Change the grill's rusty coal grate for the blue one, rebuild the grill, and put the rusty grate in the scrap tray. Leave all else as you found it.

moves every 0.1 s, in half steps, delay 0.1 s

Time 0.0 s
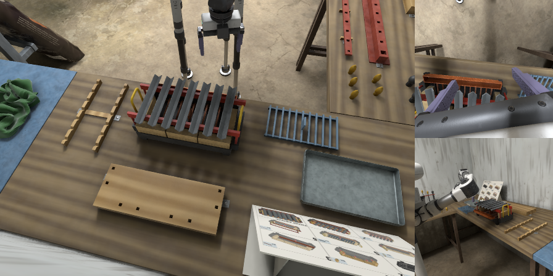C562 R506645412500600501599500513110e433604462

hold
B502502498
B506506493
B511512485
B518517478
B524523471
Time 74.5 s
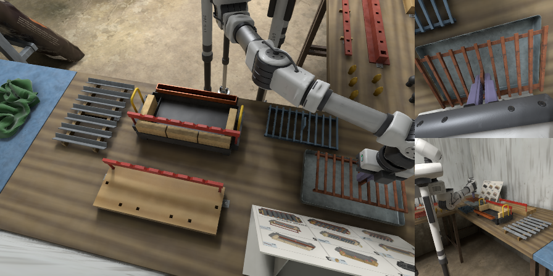C562 R607674309500600500597500476006e538621368

R496536501500498502500
R496534501
R498526500500500500500
R500514500
R500506500
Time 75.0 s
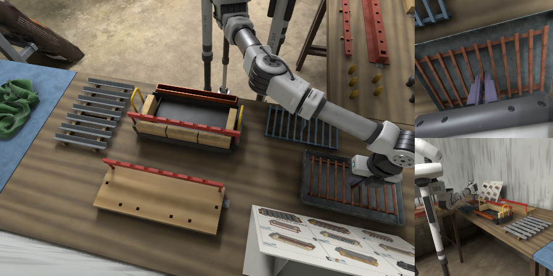C562 R606685310500600500597500476006e536626367

R500500500
hold
hold
R500498502500500500519
hold
hold
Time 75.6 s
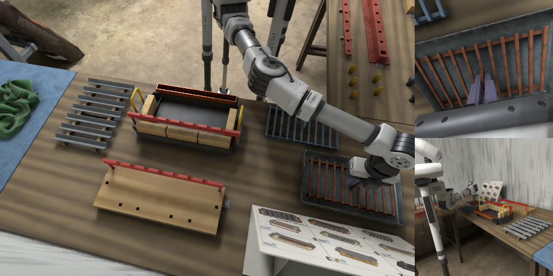C562 R606686310500600500597500476006e537626367

hold
hold
hold
R500498500
R500486500
R498472500500500500505
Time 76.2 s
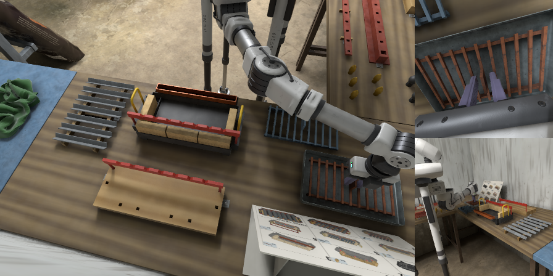C562 R606685310500600500597500476025e537626367

R494456509
R488448523
R478460545
R465482570
R451496593
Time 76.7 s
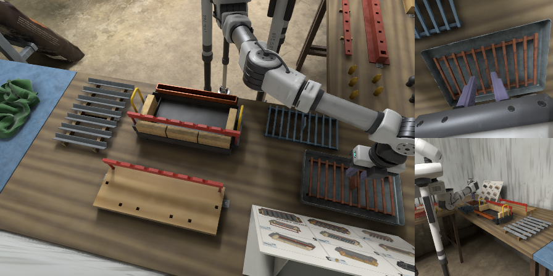C562 R603675317500600499597500476030e525618366

R444500611
R442500617
R440502620
R441502616
R446502608
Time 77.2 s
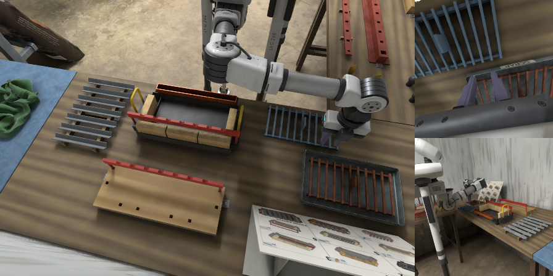C562 R588675346500600499597500476030e498612370

R458502588e449478520
R470504563e466484515
R483508536
R491510516
hold
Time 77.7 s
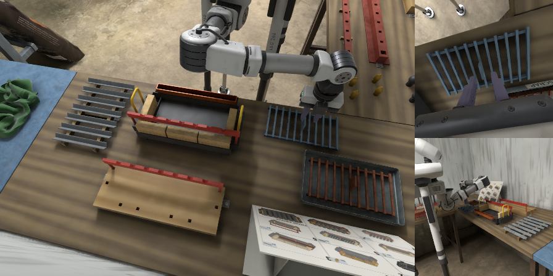C562 R580675364500600500597500476030e490609373

R500502502
hold
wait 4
R502502498
hold
hold
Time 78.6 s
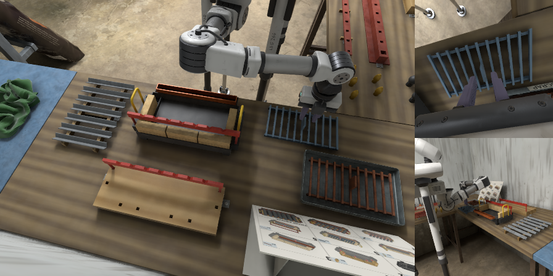C562 R579676364500600500597500476030e490609373

hold
R498512502500498500500
R496528503
R498538500
R500542500
R500534500
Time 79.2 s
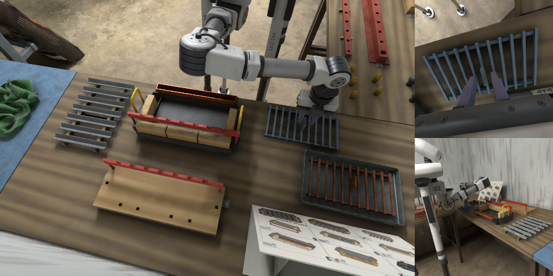C562 R579682364500600500597500477030e490613372

R500520500
R500508500
R500502500
hold
hold
R500500500500500500470
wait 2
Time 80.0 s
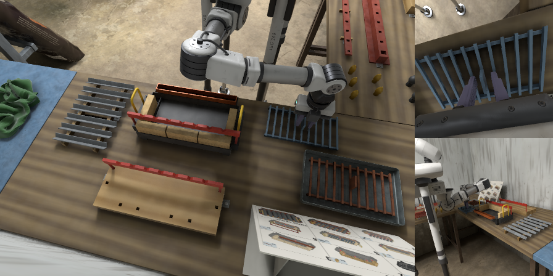C562 R579686364500600500597500477030e490614371

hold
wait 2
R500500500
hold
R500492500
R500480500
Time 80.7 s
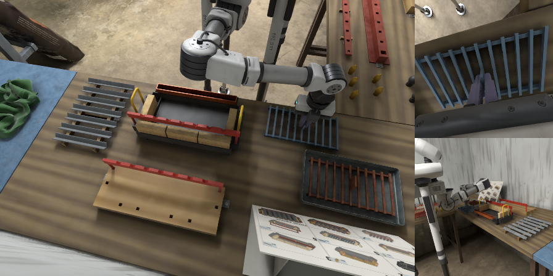C562 R579686364500600500597500477006e490614371

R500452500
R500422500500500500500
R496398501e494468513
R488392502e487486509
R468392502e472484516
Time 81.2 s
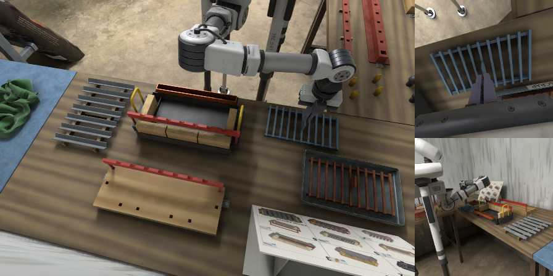C562 R579668364500600500597500477000e488608374

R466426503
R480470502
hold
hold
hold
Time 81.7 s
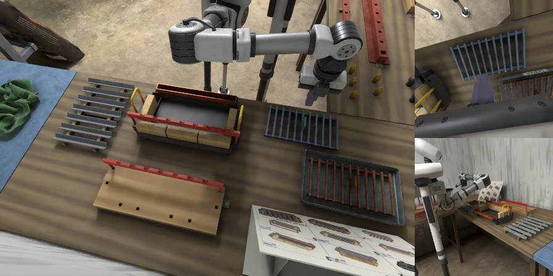C562 R573656365500600500597500477000e484606376

R500500500500500500530
hold
hold
hold
hold
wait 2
